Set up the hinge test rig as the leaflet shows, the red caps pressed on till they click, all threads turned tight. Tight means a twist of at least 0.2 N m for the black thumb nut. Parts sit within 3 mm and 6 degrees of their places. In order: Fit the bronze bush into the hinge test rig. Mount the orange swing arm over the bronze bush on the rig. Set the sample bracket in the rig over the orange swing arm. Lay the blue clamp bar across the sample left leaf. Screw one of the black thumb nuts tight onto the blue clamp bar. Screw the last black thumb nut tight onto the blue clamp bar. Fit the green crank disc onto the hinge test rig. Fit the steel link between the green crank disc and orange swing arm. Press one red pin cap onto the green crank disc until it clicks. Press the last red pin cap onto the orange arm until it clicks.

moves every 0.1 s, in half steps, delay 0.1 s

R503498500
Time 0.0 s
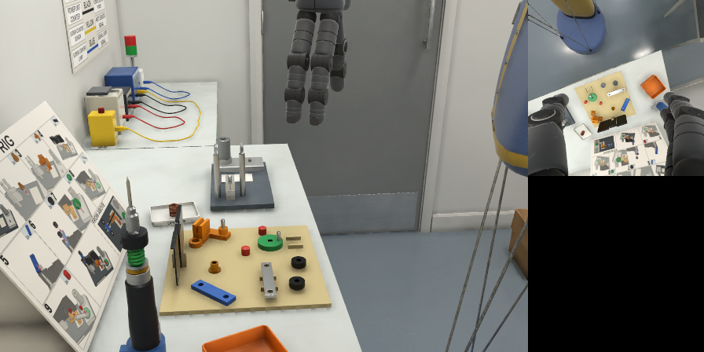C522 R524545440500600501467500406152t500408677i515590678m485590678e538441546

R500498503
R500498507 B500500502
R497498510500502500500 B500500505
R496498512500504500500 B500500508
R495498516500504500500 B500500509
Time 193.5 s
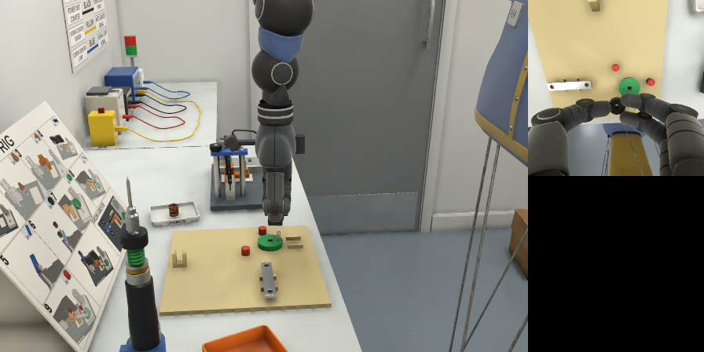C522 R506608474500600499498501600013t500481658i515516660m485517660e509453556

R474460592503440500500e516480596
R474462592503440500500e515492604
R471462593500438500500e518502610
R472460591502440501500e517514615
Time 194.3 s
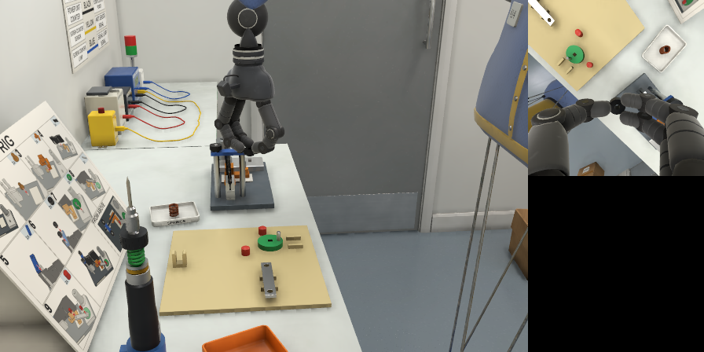C522 R493591517499600499420500560013t500481658i515516660m485517660e520446602

R482480571503468500500e531486553
R486496549503480500500
R491508528500490500500e501522528
R497510510e496526519
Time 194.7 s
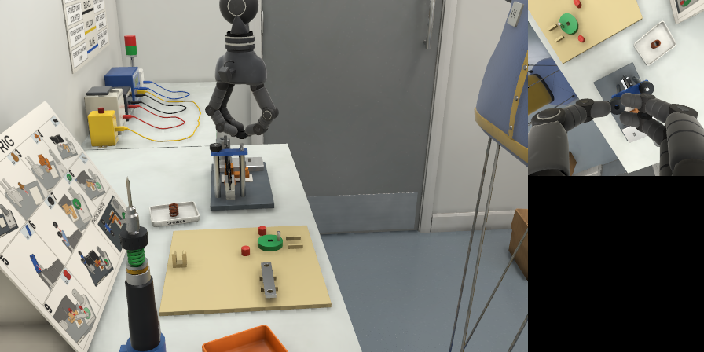C522 R489589531500600499409500542013t500481658i515516660m485517660e527444615

R500502503502500501500e497514508
hold
hold
Rt500507497i500492496m500492495
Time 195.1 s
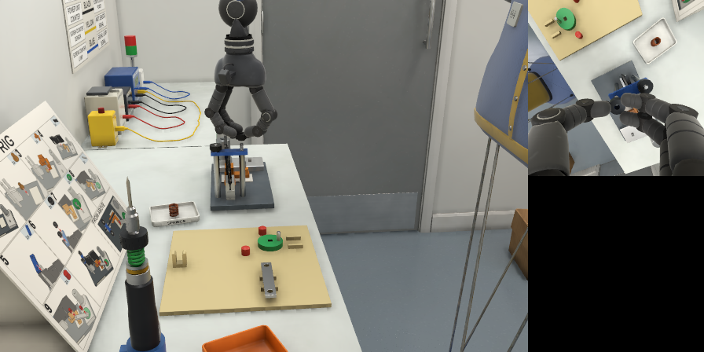C522 R489590532500600500409500541013t500481658i515516660m485517660e527445616

hold
R501500498
R501502496
R501504496
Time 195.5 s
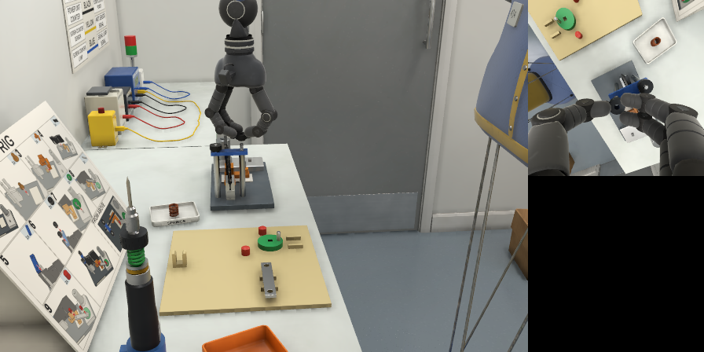C522 R489590532500600500409500542013t500481659i515516660m485517660e527445616

R502504497
R501504498
R501502498
R501500498
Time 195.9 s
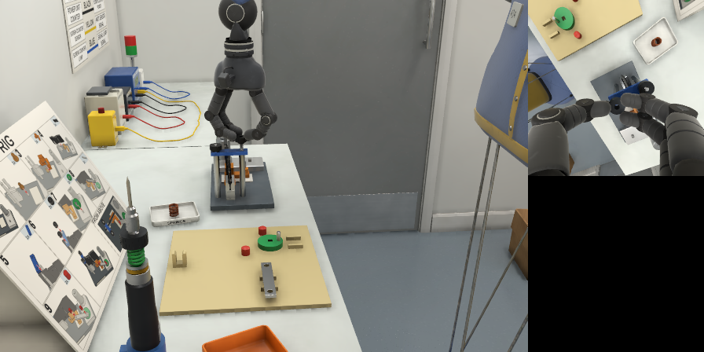C522 R489592532500600500409500542013t500481659i515516660m485517660e526446616

R502500497
hold
R505498496
R506498499
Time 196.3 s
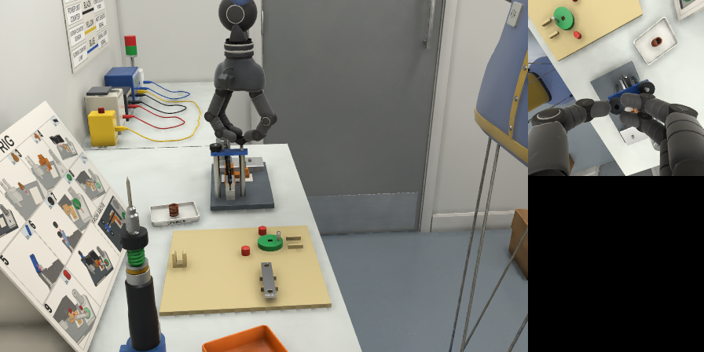C522 R489592532500600500409500542013t500481659i515516660m485517660e526447615

hold
R502498501
R500498500
R501500498
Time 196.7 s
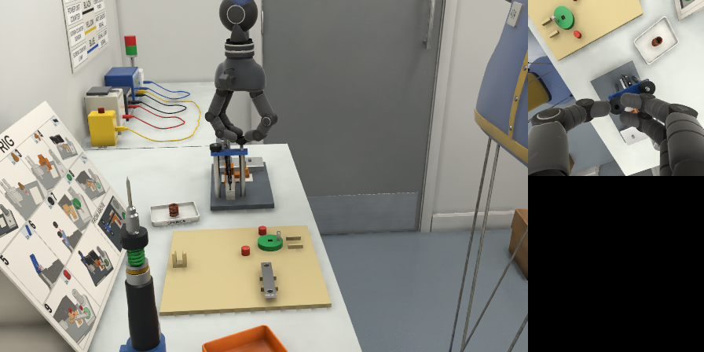C522 R489592532500600500409500541013t500481659i515516660m485517660e526447616

R502502497
R502504497
R502506497
R501506498
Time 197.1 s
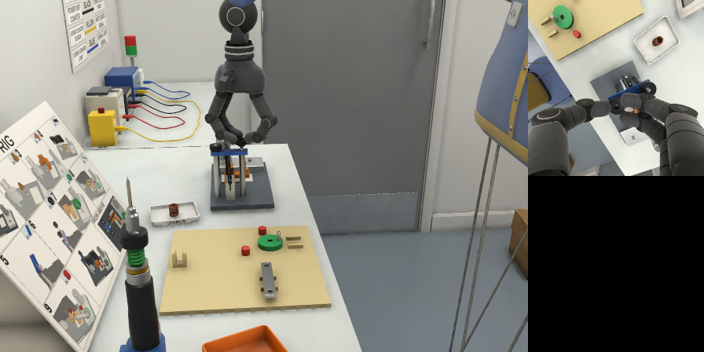C522 R489593532500600500409500542013t500481659i515516660m485517660e526447616

R501504498
R502502497
hold
hold
R501498498
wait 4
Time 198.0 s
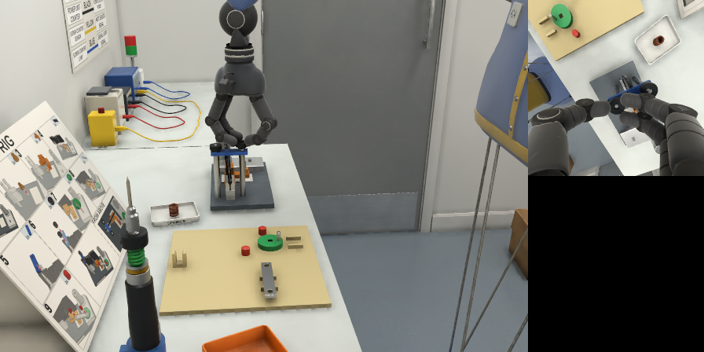C522 R489594532500600500409500542013t500480659i515516660m485516660e525448615

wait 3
R501498498500540500500
R500500497501580498500t500506498i500493496m500493497
R500500497501596498500i500494496m500494497e493528512
R500500497500596500500
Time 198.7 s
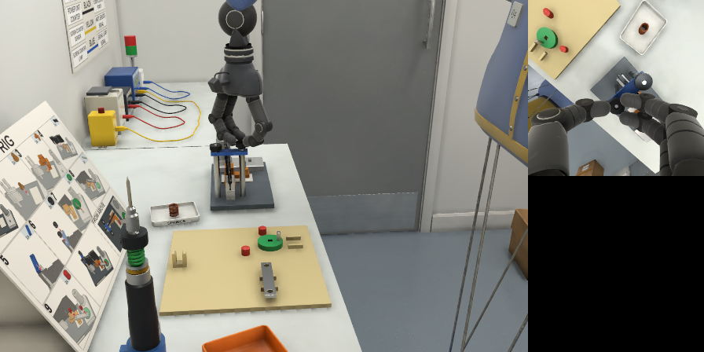C522 R489594532500600500439500579013t500480659i515515660m485516660e524452618

R500500497500596500500t500506498
R500500497501594498500e494522508
R498500496501594498500t500505498
R498500496502596501500i500495497
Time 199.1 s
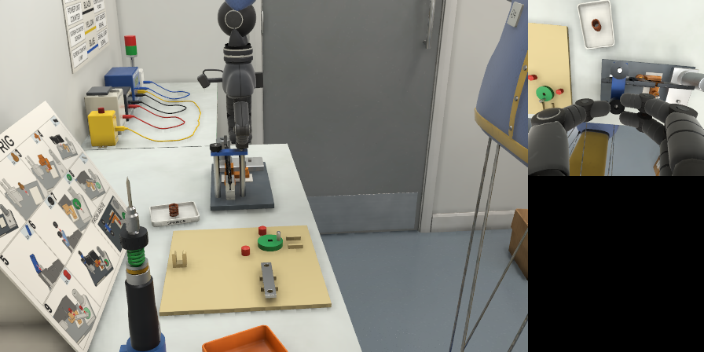C522 R489595532501600500507500600013t500480659i515516660m485517660e524457620

R498500499502596501500
R498500499500594500500e498524513
R498500499500594500500
R498500499501594498500
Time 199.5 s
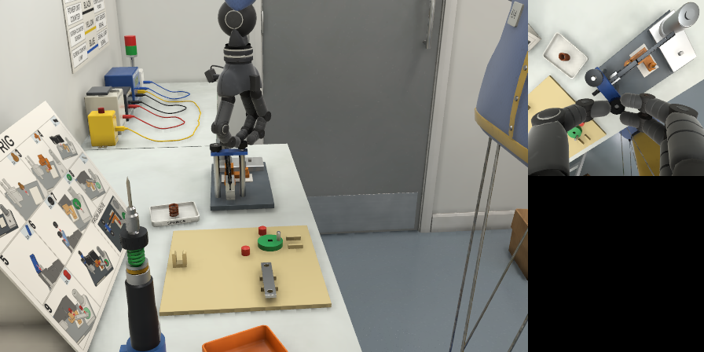C522 R488595532500600500566500575013t500481659i515516660m485517660e523461623

R498500499501596498500e496524509
R498500499500596500500
R498500499500596500500e499524512
R498500499501596498500
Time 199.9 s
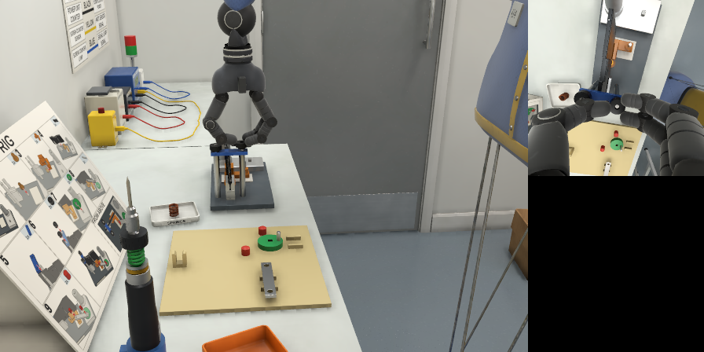C522 R488595532500600500599500512013t500481659i515516660m485517660e523465625

R498500499501596498500
R500500500502596501500e498522509
R500500500502596501500
R500500500500596500500e500520510
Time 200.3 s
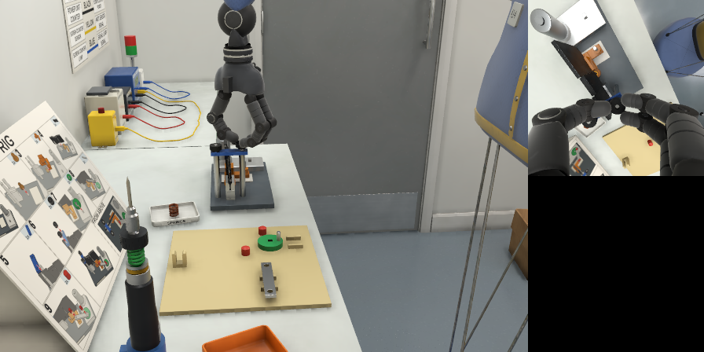C522 R488595532500600500582500443013t500481659i515517660m485517660e522470627

R500500500500596500500
R500500500501596498500
R500500500501596498500e498520506
R500500497500596500500
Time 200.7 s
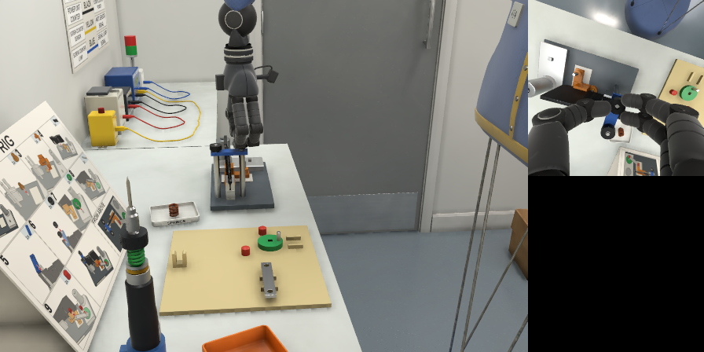C522 R489595532500600500514500401013t500481659i515517660m485517660e522474629

R500500497500596500500e500520507
R500500500501596498500
R500500500501596498500e498518503
R500500497500596500500
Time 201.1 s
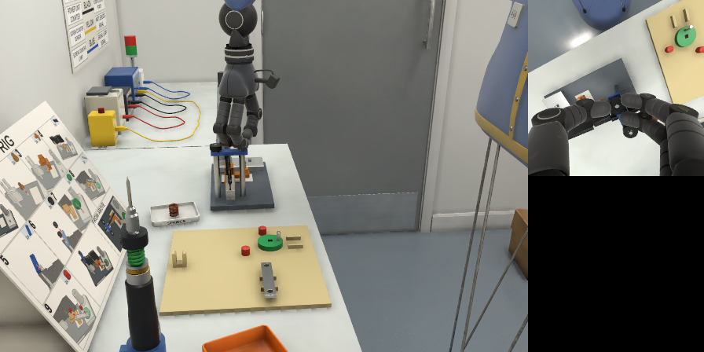C522 R489595532500600500444500417013t500481659i515516660m485517660e522478630

R500500497500596500500t500503499i500496498m500496498
R500500500500596500500t500501500i500499500m500499500e501518508
R501500498500592500500t500499500i500502500m500502500
R501500498500562500500t500498500i500503500m500503500
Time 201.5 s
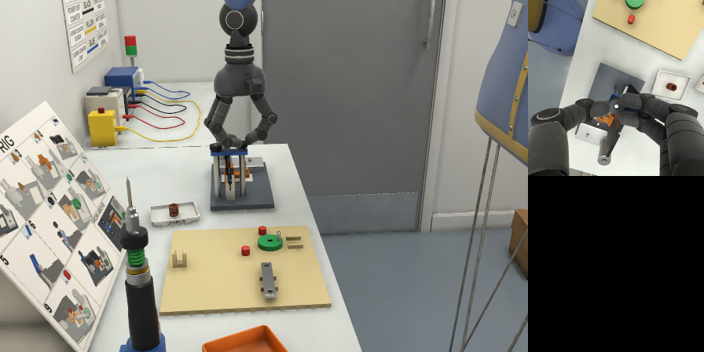C522 R489595532500600500403500475014t500480659i515516660m485516660e521481631

R500500500500524500500t500497500i500505500m500505500
Rt500497500
R502498497
hold
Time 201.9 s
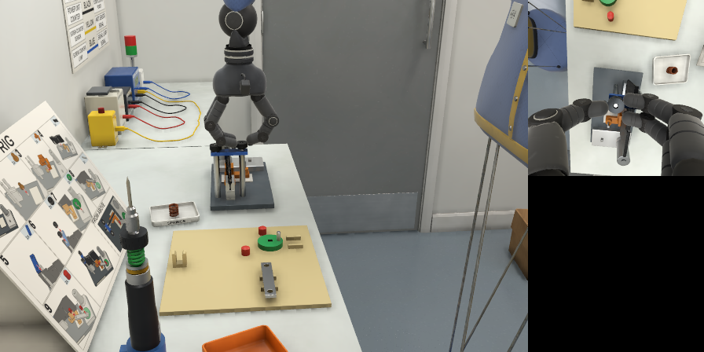C522 R489595532500600500401500486021t500477658i515520660m485521660e521482631

hold
R502498497500460500500i500501500e500496497
R501498498500418500500
R500496500500406500500t500501500e503486500
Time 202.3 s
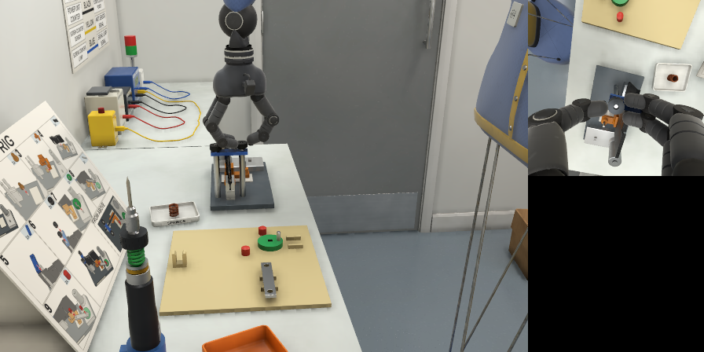C522 R489595532500600500406500465022t500476658i515521660m485521660e521482630

R502496501500406500500t500501500
R503496500499406502500e504486501
R501498498499404502500
R501498498502404501500
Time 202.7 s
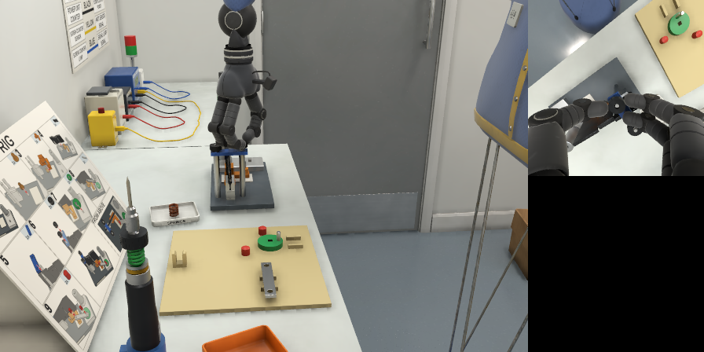C522 R489595533500600500453500412022t500477658i515522660m485521660e522478630

R501498498502404501500e499488494
R500498497500404500500
R501498498500406500500e502484497
R501496498499404502500
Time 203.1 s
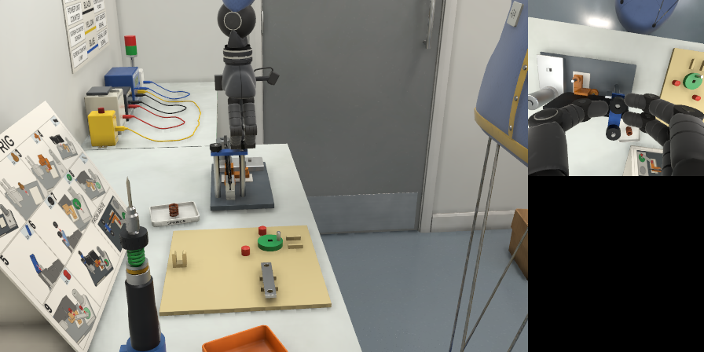C522 R488595533500600500533500406022t500477658i515522660m485521660e522474628

R500496497499404502500e502484497
R500498497500406500500
R501498496500404500500e500484493
R502498497499404502500
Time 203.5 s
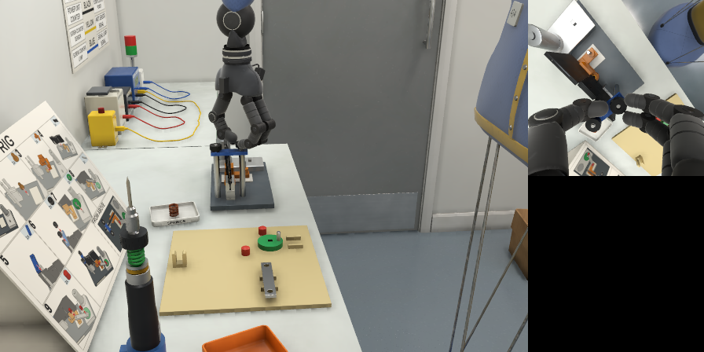C522 R488595532501600500588500453022t500477658i515522660m485521660e522469626

R502496497499406502500
R502496497500404500500e500482490
R502496497500404500500
R501496496499406502500e502484491
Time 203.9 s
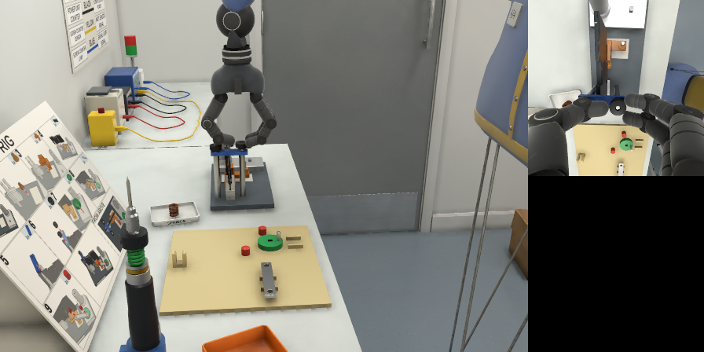C522 R488595532501600500599499515021t500477658i515522660m485521660e522466625

R502500497499406502500
R502498497499404502500e502482491
R504496498499406502500
R504496498499404502500
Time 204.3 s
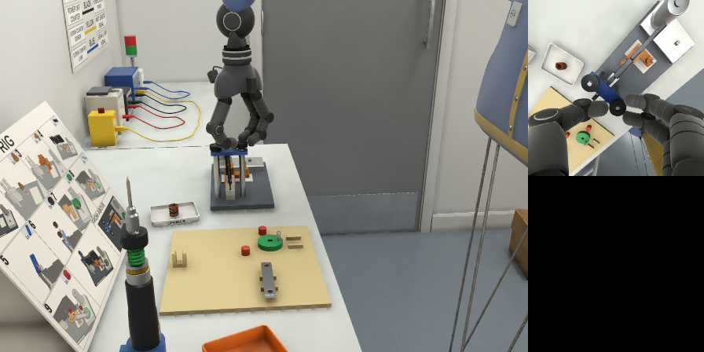C522 R488595532500600500564500577021t500477658i515522660m485521660e523462623

R504498498500404500500e503482490
R502498497500404500500
R505496496499406502500
R505496496499406502500e503480492
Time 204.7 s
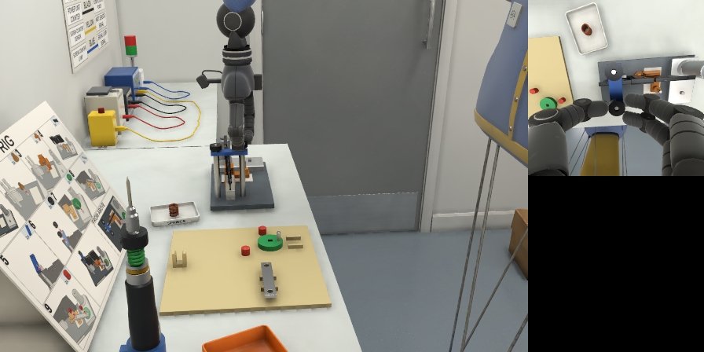C522 R488595531500600500487500599021t500477658i515522660m485521660e524456620

R503496500499404502500
R504498498500404500500t500505500i500495500m500495500
R504498501500406500500e502480487
R503498500499408502500t500501500i500495500m500495500
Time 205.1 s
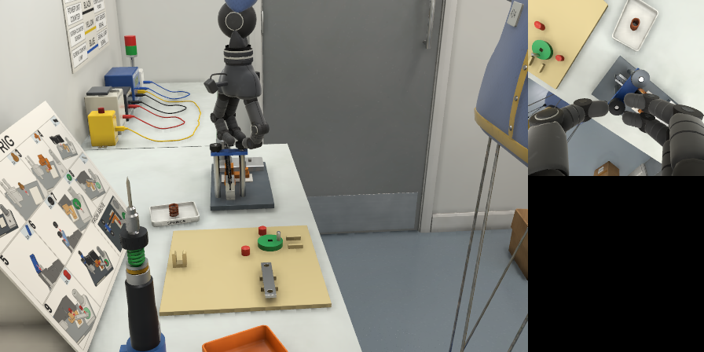C522 R489595531501600500430500571018t500479659i515520660m485519660e524453618

R503498500499438502500t500498500i500495500m500499500
R503498500500476500500t500501498i500499499m500499499
Rt500504498i500498498m500497498
hold
